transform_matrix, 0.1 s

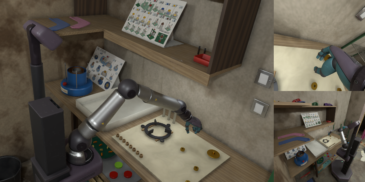R 701 -221 116, 10 4 -99, 85 -52 6, 30, tips 15 24 124, 24 69 125, 7 70 125, -10 41 66, -21 39 59. Base. Camera -421 -870 1008, 61 64 -46, 75 -65 9
matrix: 0.519 0.849 0.098 0.701 0.850 -0.525 0.044 -0.221 0.089 0.061 -0.994 0.116; gripper: 0.030; thumb: 0.015 0.024 0.124; index: 0.024 0.069 0.125; middle: 0.007 0.070 0.125; ring: -0.010 0.041 0.066; little: -0.021 0.039 0.059
base: 0.000 0.000 0.000

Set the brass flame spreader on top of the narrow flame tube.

matrix: 0.520 0.852 0.055 0.720 0.853 -0.522 0.025 -0.286 0.050 0.034 -0.998 0.098; little: -0.020 0.039 0.059
